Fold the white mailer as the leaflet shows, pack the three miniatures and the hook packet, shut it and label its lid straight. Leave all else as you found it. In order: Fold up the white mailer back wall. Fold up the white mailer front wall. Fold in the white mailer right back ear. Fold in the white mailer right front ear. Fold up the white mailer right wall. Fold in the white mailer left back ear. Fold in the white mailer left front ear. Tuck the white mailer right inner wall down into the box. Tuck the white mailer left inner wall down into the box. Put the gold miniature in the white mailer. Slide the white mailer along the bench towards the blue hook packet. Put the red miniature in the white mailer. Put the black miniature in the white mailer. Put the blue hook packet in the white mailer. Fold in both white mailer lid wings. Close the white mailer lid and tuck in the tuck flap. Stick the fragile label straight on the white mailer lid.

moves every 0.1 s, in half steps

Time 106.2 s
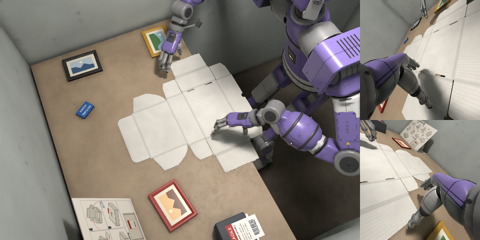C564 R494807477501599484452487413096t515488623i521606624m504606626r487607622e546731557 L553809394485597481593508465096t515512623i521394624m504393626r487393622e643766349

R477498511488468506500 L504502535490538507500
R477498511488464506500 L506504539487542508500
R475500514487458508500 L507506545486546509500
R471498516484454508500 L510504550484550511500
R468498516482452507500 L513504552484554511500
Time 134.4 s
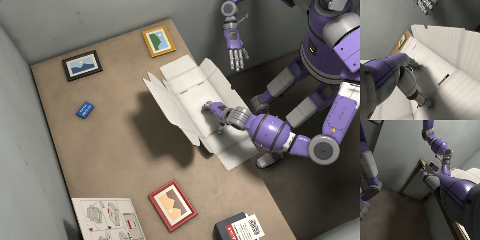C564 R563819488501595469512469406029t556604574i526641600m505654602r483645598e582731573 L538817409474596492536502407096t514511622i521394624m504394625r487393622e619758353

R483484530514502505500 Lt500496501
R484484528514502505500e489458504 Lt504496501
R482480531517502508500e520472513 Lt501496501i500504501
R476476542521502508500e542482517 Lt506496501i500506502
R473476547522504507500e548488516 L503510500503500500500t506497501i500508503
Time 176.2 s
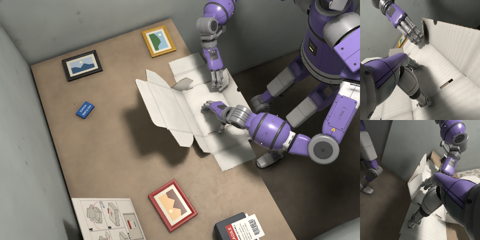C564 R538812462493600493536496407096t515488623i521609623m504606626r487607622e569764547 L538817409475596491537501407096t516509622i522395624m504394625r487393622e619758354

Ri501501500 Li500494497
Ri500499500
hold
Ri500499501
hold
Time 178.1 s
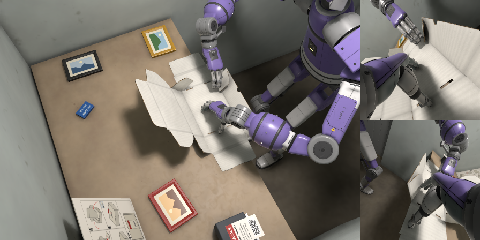C564 R538812462493600493536496407096t515488623i521604625m504606626r487607622e569764547 L538817409475596490537500407096t516510622i521392623m504394625r487393622e618758354

R490496503 Li500503501
R472484514i501503499 Li500503501
R460478527i501505498
R461480539i500504499 Li501503501
R473488547498500499500
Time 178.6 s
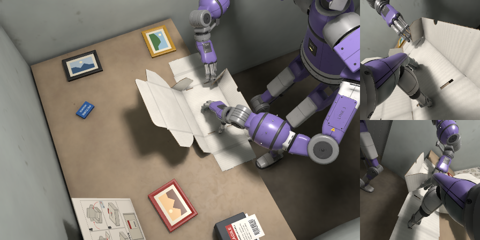C564 R531807469493600493536496407096t515488623i521606624m504606626r487607622e567760550 L537817409475596491537501407096t516510622i521393624m504394625r487393622e618758354

R492498551i500501500 Li500503501
R499508562497504498500 Li500503501
R488514573492510497500 Lm499500500
R478518576485518496500 Li500504501
R478522573478526496500e554488535 Li500505501
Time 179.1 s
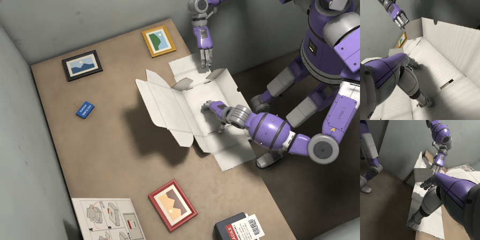C564 R528810487495598483526485405096t515488623i521604625m504606626r487607622e575751561 L537817409475596491537501407096t516510622i521394624m504394625r487393622e619758354

R491524563472532497500e571508525 Li500507502
R513526542467534501500 Li500509503
R529526529464536501500 Li500511504
R535528523464538501500 Li501510503
R535528523464536501500
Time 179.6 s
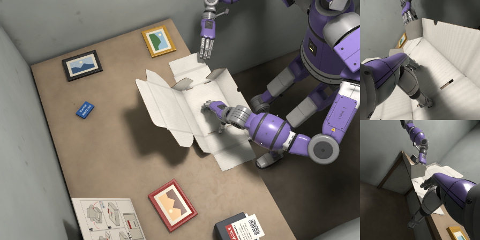C564 R532815497485590458497457410096t515488623i521604625m504606626r487607622e601759563 L537817410475596491537501407096t516511622i520397625m504394625r487393622e619758354

R536530522463536503500
R537530520463536503500
R536530519463536500500
R534532515463538503500
R524534508467538508500
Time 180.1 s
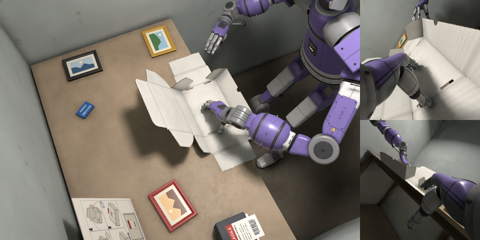C564 R542823502462568437470426439096t515488623i521604625m504606626r487607622e626772547 L537817410474596492537502407096t516511622i521398625m504394625r487393622e619758354

R512538497469538512500
R501544486471538519500e515548409
R488546476474540521500e495546406
R484548471476540522500
R481546468479536522500
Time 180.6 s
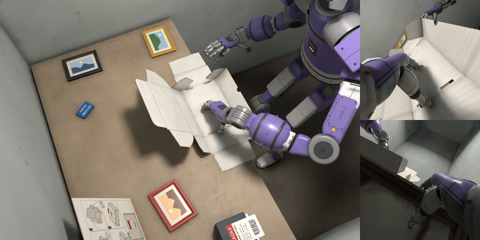C564 R540834498428540443470408474096t515488623i521604625m504606626r487607622e628784522 L537817410474596492537502407096t516511622i521398625m504394625r487393622e619758354

R473538470484530518500
R463524473490522510500
R461512476495510504500 Li501508502
R466504482
R482502491
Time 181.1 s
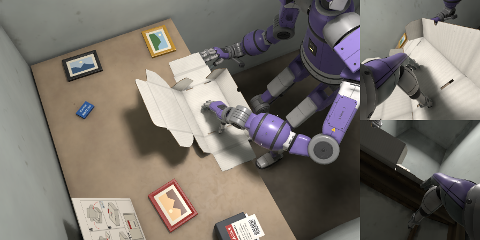C564 R531838492418530451474405484096t515488623i521604625m504606626r487607622e616790510 L537817410474596492537502407096t516511622i521398625m504394625r487393622e619758354

R494502498501500498500
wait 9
Li501509502
hold
hold
hold
hold
hold
Li501509502
hold
Li501510502
hold
hold
Li501511502
hold
hold
Li501511503
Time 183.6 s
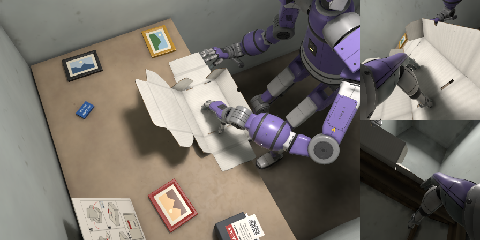C564 R531838493419531451473405484096t515488623i521604625m504606626r487607622e616790510 L537817410474596492537503407096t516511622i521399625m504394625r487393622e619758354

hold
Li501509502
hold
Li501508501
Li501507501
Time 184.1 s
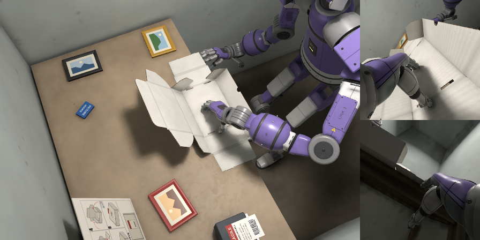C564 R531838493419531451473405484096t515488623i521604625m504606626r487607622e616790510 L537817410474596493537503407096t516511622i521400626m504394625r487393622e619758354

hold
Li501510503
Li501511503
Li501509502
Li501508501
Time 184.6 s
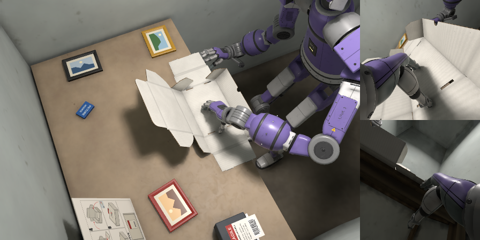C564 R531838493419531451473405484096t515488623i521604625m504606626r487607622e616790510 L537817410474596492537503407096t516511622i521400626m504394625r487393622e619758354

Li501507501
Li501507501
Li501508502
hold
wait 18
R499466502502494497500
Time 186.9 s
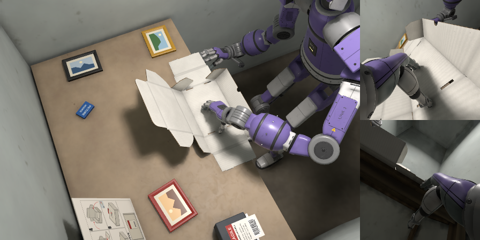C564 R531838493419531451473405484096t515488623i521604625m504606626r487607622e616790510 L537817410474596493537503407096t516511622i521400626m504394625r487393622e619758354

R496434505505486494500e565484531
R496426509510474490500e553476562
R494432511514464485500
R490440507516456485500
R486446505518454486500m500502499
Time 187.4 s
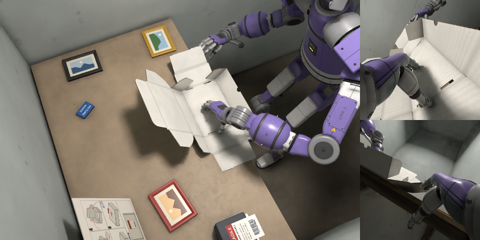C564 R530821494439545435470411466096t515488623i521604625m504605626r487607622e625783528 L537817410474596492537503407096t516511622i521400626m504394625r487393622e619758354

R484452501520456487500
R482454497520456487500e442458591
R480456493521456488500
R476454489524456491500i500504499
R473454483525456493500
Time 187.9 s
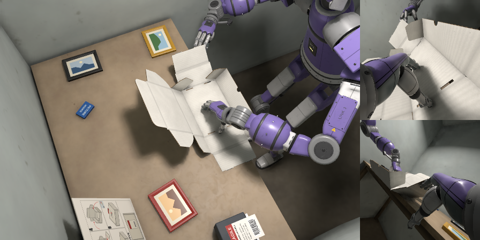C564 R527809493475565428480424438096t515488623i521603625m504607625r487607622e608772551 L537817410474596492537503407096t516511622i521400626m504394625r487393622e619758354

R472456477524458495500i500505498m500499500
R470456473526460495500
R470458470528460496500e393448520
R471460466528460499500i500503499
R471460459530460503500
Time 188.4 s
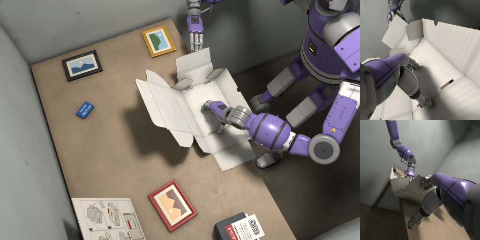C564 R521798486503582443506443418096t515488623i521606624m504606625r487607622e581759558 L537817410474596492537503407096t516511622i521400626m504394625r487393622e619758354

R473458450532462504500
R479460442532466507500
R487464433533472509500i501501499
R501470428530478510500
R511476431527486510500
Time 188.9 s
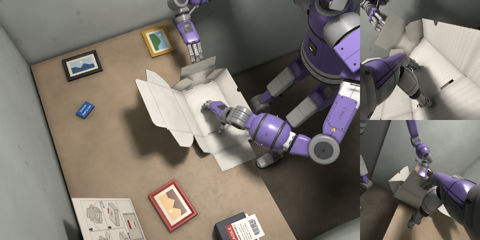C564 R517789471511596474536472411096t515488623i522606623m504606625r487607622e558754547 L537817410474596492537503407096t516511622i521400626m504394625r487393622e619758354

R516482442522496511500i500501500
R511492466512500507500i499500500
R502498487i499498500
Ri499497501
hold
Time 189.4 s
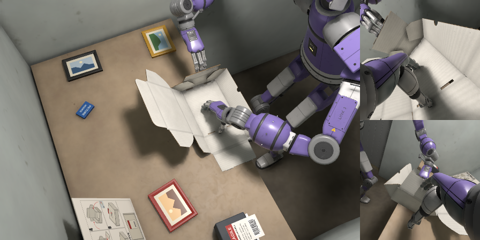C564 R519786464506599485539484409096t515488623i521605624m504605625r487607622e554754543 L537817410474596492537503407096t516511622i521400626m504394625r487393622e619758354

Ri500501501
Rm500502500
hold
Ri500501500
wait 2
Ri500501500
Rm499501501
hold
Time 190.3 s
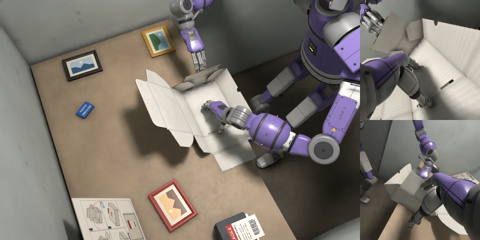C564 R519786464506599485538484409096t515488623i521605624m504606625r487607622e554754543 L537817410474596492537503407096t516511622i521400626m504394625r487393622e619758354

hold
hold
Rm500501499
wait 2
Li501507502
Li501507501
hold
Li501506501
Li501508502
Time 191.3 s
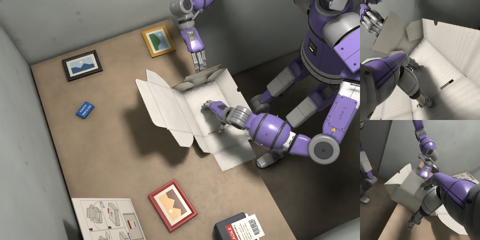C564 R519786464506599485538483409096t515488623i521606624m504606625r487607622e554754543 L537817410474596492537503407096t516511622i521399625m504394625r487393622e619758354

Li501510503
Li501509502
Li501508501
Li501505501
Li501502500
Li501500500
Ri501500500m501501500 Li501499500
Li501498499
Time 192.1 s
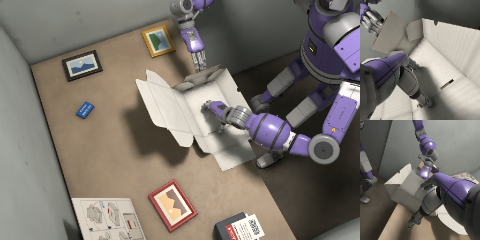C564 R519786464506599485538483409096t515488623i521606624m504606625r487607622e554754543 L537817409474596492537502407096t516510622i521401626m504394625r487393622e619758354

Li501497499
Ri499500500m500501499 Li501496499
Ri499500500 Li501495498
Li502495498
Li502495498
Li502494498
Li502493497
Rm500500501 Li501492497
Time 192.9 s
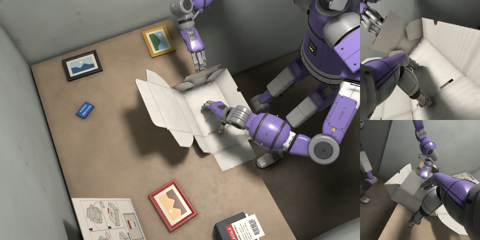C564 R519786464506599485538483409096t515488623i521605624m504606625r487607622e554754543 L538817409475596491537501407096t516509622i521398625m504394625r487393622e619758354

Ri500501500 Li501492497
Li501491497
hold
hold
Ri500501500
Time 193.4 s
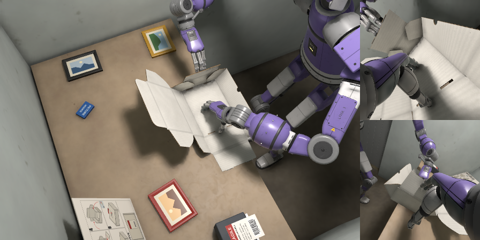C564 R519786464506599485538483409096t515488623i521605624m504606626r487607622e554754543 L538817409475596490537500407096t515510622i522389622m504394625r487393622e618758354

Li500501500
Li500503501
Li499504502m501500500
Rm499501499 Li499504502
Li499504502
Li499504501
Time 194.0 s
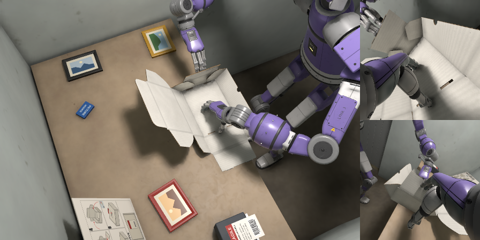C564 R519786464506599485538483409096t515488623i521606624m503606625r487607622e554754543 L538817409475596491537501407096t515510622i521393624m504394625r487393622e618758354

Li500504501
Rm501500500
Li500503501
Li500504501
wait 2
Li500507502
Li500509503
Li501510503
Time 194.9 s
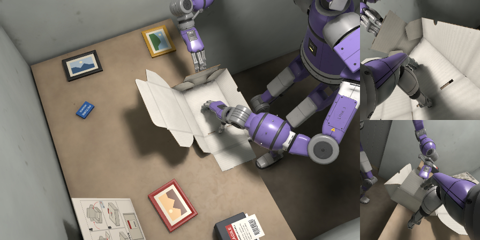C564 R519786464506599485538483409096t515488623i521606624m504606625r487607622e554754543 L537817410475596491537501407096t515511622i520395624m505394625r487393622e619758354

Ri501501499 Li501510503
hold
Li501509502
R496504505497500498500t500503501i499492502m500496500r500497500 Li501510502
R485510531485500494500t500508501i499486502m500490500r500491500
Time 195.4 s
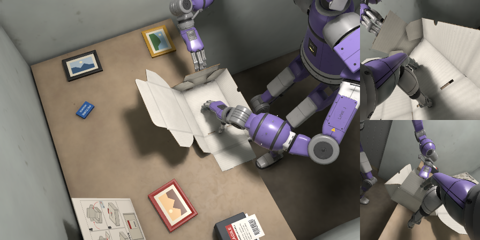C564 R519787465508598482538480410096t515489624i521601625m504603625r487605622e554754543 L537817410474596492537502407096t516511622i521398625m505394625r487393622e619758354

R471520559476500489500t500511501i499483501m500487500r500488500 Li501511503
R469530569471500486500t500512500i500488500m500487500r500488500 Li501512503
R469536565470500487500t500512500i500489500m500487500r500488500 Li501511503
R471544559471500489500t500512500i500487500m500488500r500488500 Li501510502
R473550557472500487500t500513500i500488500m500488500r500488500
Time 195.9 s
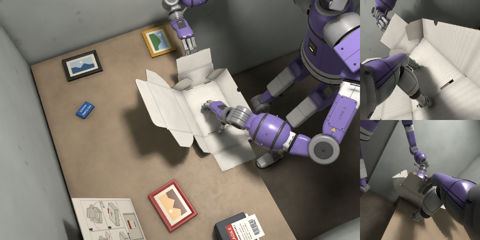C564 R512796482518587455534451419056t515509624i521578625m504582625r487584622e559757545 L537817410474596492537502407096t516511622i520399626m505394625r487393622e619758354

R471548559472500487500t500512500i500488500m500488500r500488500 Li501509502
R474530555480498490500t500510500i500490500m500488500r500488500
R485478541500500500500t500510500i500495500m500490500r500488500
R495430524519502512500t500509500i500497500m500496500r500495500e513460560
R508408496531502518500t500502499i500496499r500496500e523444577 Li501508502
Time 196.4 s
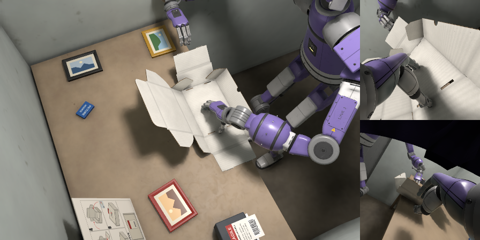C564 R508791494517586452534449421028t515525624i521567625m504568625r487569622e557755545 L537817410474596492537502407096t516511622i521399626m505394625r487393622e619758354

R523412465537502520500t500500499i500499500m500499500
R534436431536504519500t500503500i500498500m500499500
R538464406530504517500t501518496i500492498m500495499 Li502507501
R538482396525504516500t500500501i500501500m500499500 Li502506501
R536488392525504516500t500501500i500501500m500499500
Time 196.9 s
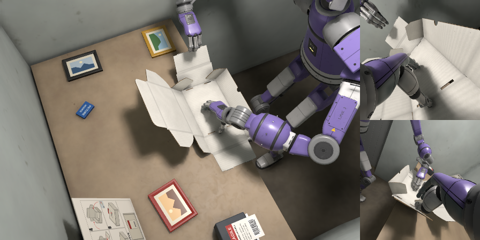C564 R517778473500598481537482409018t515531623i521563625m504565625r487567622e558746553 L537817410474596492537502407096t516511622i521399625m505394625r487393622e619758354

R533500395520504513500t499493502i500505501m500502501
R532512397514502511500 Li501508502
R532528399511502508500 Li501509502
R530542403508502506500t500499500
R529548404506500505500
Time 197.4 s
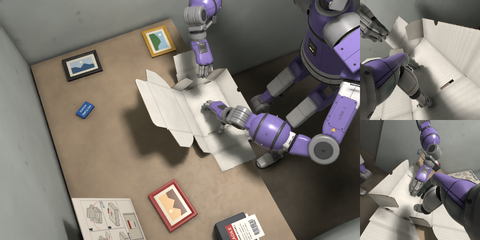C564 R525785447492600494536498407024t515527624i521566625m504566625r487567622e550755536 L537817410474596492537502407096t516511622i521399625m505394625r487393622e619758354

R527550413505500504500 L505520494503502500500
R518558446 L506514492515502504500i501510502
R505568484499500502500 L508506489526500509500
R498572499 L507502488530500513500i500496500
R498572499 L506500489533502512500i499489498
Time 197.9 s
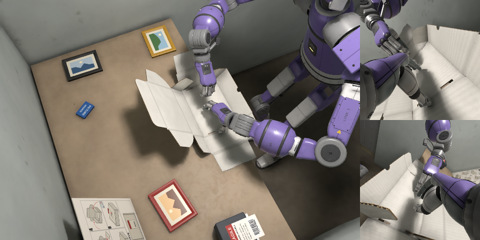C564 R528801437491599496536500407024t515527624i521566625m504567625r487567622e551763526 L538815409469595505536516408094t515509622i522406627m505394625r487393622e624759352

R498572499 L506498489533502512500i499488497
R500570500 L504498491530500513500
R499548502 L502502497521500508500
R497526500
R500516500
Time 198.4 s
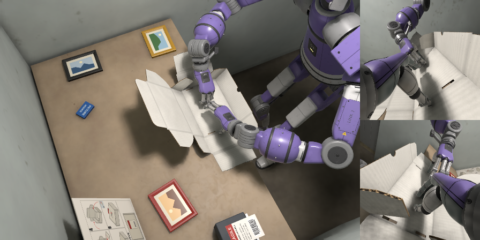C564 R528815437490599496536499407024t515527624i521566625m504567625r487567622e555768525 L538812407462590521534535413096t516508623i521395625m505394625r487393622e630761352

R500516500
R498514499
R500516500 L502508501
R499518502i500501501 L503492500504500501500
R499518502 L506478489503498500500
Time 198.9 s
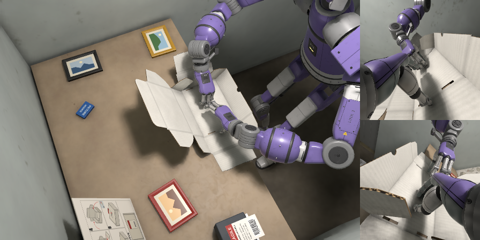C564 R528816437490599495536499407024t515526624i521565625m504567625r487567622e556768525 L539810407462590522534536413096t518508623i521395625m505394625r487393622e630761352

Ri500502501 L513478460498492496500t500502501e522470474
L524492428493486492500t497503501
Rt500502501i500503501 L530502413491484488500t497503500
L533506412490482487500
Rt500502500i501504501 L530506413488482489500
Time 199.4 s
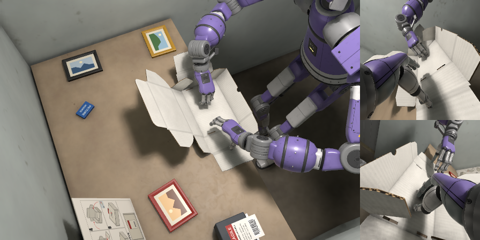C564 R528816437490599495536499407024t515527625i521565625m504567625r487567622e556768525 L546809389467594511547527416096t515512623i521395624m505394625r487393622e639752345

L530508410488482489500
L529508407490482487500
Ri500504501 L524508411490484487500e521468486
L495508419493486490500e493484492
L460506426496488492500e464504501
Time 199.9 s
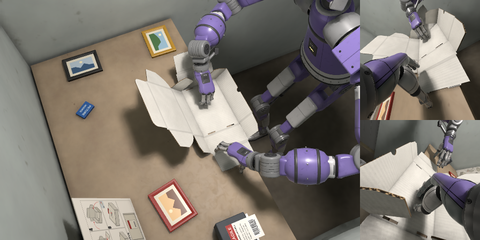C564 R528816437490599495536499407024t515527624i521565625m504567625r487567622e556768525 L552811364476597498562514423096t515512623i521395624m505394625r487393622e645745341

Rt500502500 L431506442498492493500e436518509
Ri500505501 L414504451498496496500e417520518
L410504460500498497500e407518525
L416502462501496498500e406510530
L447502478e440504520
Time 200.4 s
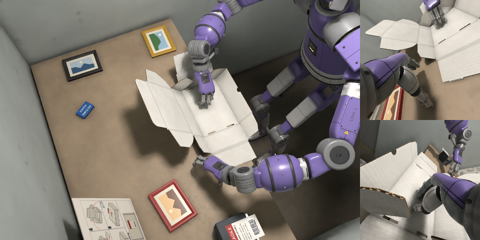C564 R528816437490599495536499407024t515527624i521566625m504567625r487567622e556768525 L529812350480598498567512426096t515512623i521395624m505394625r487393622e623749346

L480500493
Ri500505501
hold
hold
R500518500
Ri500505502 L497504498
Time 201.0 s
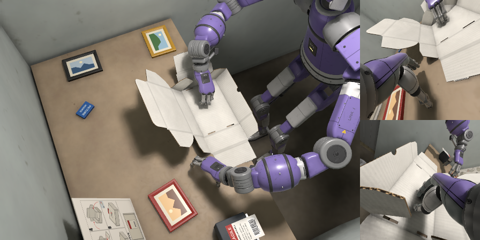C564 R528816437490599496536499407024t515528624i521566625m504567625r487567622e556768525 L528812350480598497567511426096t515512623i521395624m505394625r487393622e621749347

hold
L496502499
hold
Ri500507502
hold
Rt499502499i500508501 L498506519497508500500
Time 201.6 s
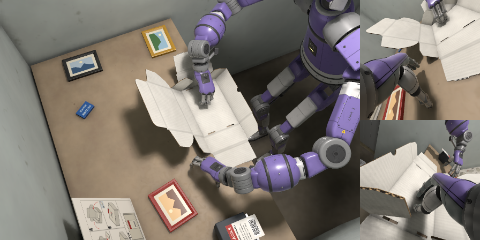C564 R528816437490599495536499407024t515527625i521565626m504567625r487567622e556768525 L528812350480598497567511426096t515512623i521395624m505394625r487393622e620750348

L499514552492522504500
L511516566488526509500
Ri500508501 L533510557487520510500
L548496546484516518500
Ri500508502 L551480543480518527500i501498500
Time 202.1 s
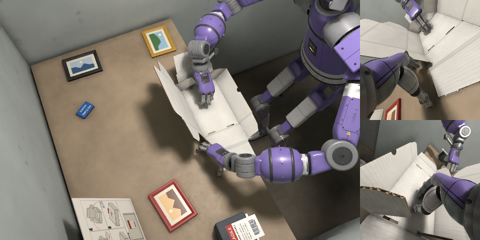C564 R528816437491599495536499407024t515527624i521566625m504567625r487567622e556768525 L534813364469595490551508414096t515512623i520395625m505394625r487393622e629751346

Rt500501500i500506501m500499500 L540470547481518528500i501498499
Rt501505499i500499500m500498499 L528472556486514522500
Rt501510498i500496499m500497499 L516482562492510511500i501498500e519488492
Rt501513497i500494499m500497499 L507490568m500499500
Rt501513497 L493500567i500501501
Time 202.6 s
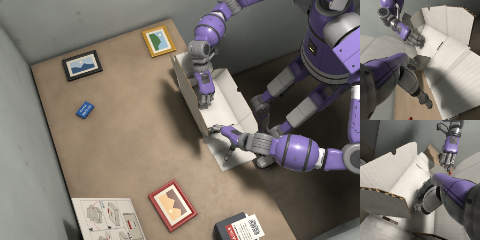C564 R529817436491599495536499407015t515534623i521563624m504564625r487567622e556768525 L541807379453587483541505409096t515512623i521393624m504396626r487393622e639748342

Rt501506499 L478510566500500500500
Rt499489503i500507503m500503501 L468516556m500498499
Ri500510503 L465520541r500496499
Rt499487503i500511504 L466520522m499500500
Rt500488503i501512503 L470518513m500501500r500497499
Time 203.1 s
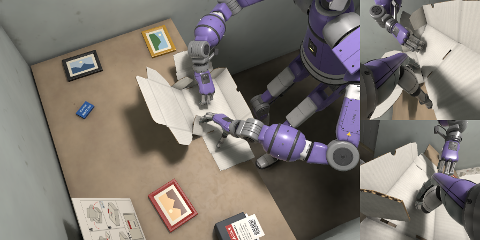C564 R528817437490599495536498407013t515535622i521560624m504566625r487567622e556768525 L533811392453586483541505409096t515512623i521394624m504393625r487394622e630755348

Rt500487503i501513503 L478514506
Rt500487502i501514503 L489508502
Rt500486502i501515503
Rt500486502
Rt500488502i501515503
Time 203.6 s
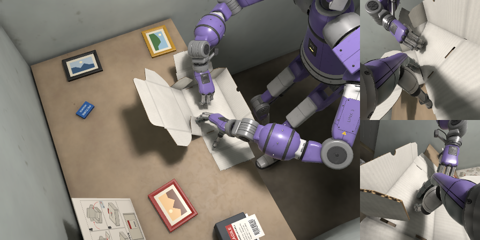C564 R528816437490599495536499407021t515529624i521563625m504566625r487567622e556768525 L531812393453586484540505409096t515512623i521394624m504394625r488392621e627757350

Rt500489502i500515503
Ri500516502 Lr500500501
hold
Ri501515502 Lr500501500
L500500497
L514492491
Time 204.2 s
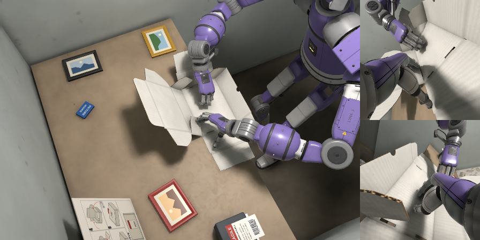C564 R528816437490599495536499407027t515525625i521568626m504566625r487567622e556768525 L531812393452586484540505409096t515512623i521394624m504394625r488393621e628757350

Rt501493502i501511502 L534480481r500501500
L541478468
Ri501510501 L538480459
Rt500494501i501508501 L529486451
L522492447501500498500
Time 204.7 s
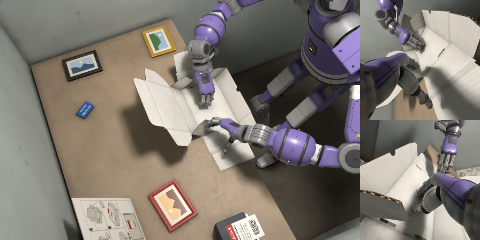C564 R528816437490599495536499407028t515525625i521571626m504566625r487567622e556768525 L541807383452586483540505409096t515512623i521394624m504394625r488393621e638750343

Rt500495500i500505501 L541500451508494493500
Ri500504501 L569508464514486485500
Ri500503501 L589514477516480482500
Rt501497500i500503501 L598514483519480482500
Ri500502500 L602514484520480480500
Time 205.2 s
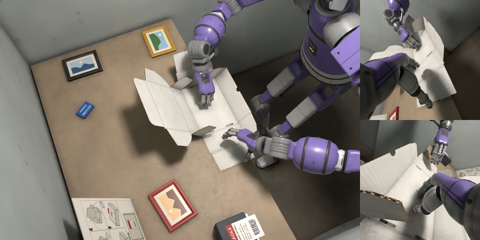C564 R528816436490599494536498407029t515524625i521570626m504566625r487567622e556768525 L561809374465593489553510416096t515512623i521394624m504394625r488393621e654740339

Rt501498500i500501500 L600514487518480479500
Rt501499500 L600512500514484481500
Rt501500500i501500500 L596508514512490484500
Ri500499500 L599504528511492486500
Rt501501500i500498500 L597504537507496488500
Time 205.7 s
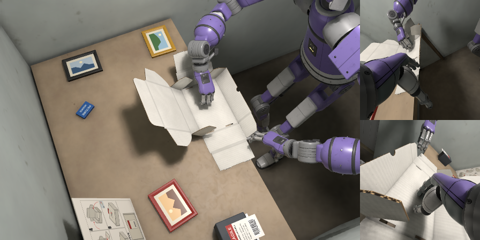C564 R528816436490599494536498407029t515524624i521570626m504566625r487567622e556768525 L589811376482598498566511425096t515512623i521394624m504394625r488393621e669725339

Rt501502500i500497500 L570504550504504488500
L535508561503514490500
Rt502503500i500496500 L489518549502518494500
Rt502504500i500495500 L453528527504518498500
Ri500494500 L434524506503516500500e454566501
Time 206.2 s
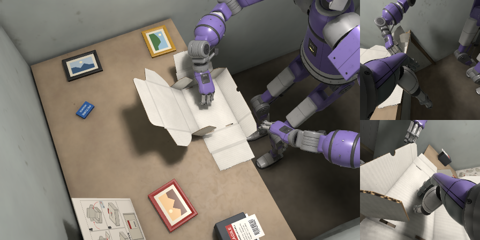C564 R528816436490599494536498407029t515524625i521570626m504566625r487567622e556768525 L595815388488599502558509419096t515512623i521394624m504394625r488393621e668730339

Rt502505500 L430514493502516501500
Rt502505500i500494499 L434492488499516502500
Ri500494499 L437472491497516498500r499499500
Rt501504499i500493498 L438464499495514496500
Rt501504499 L436466509496512499500
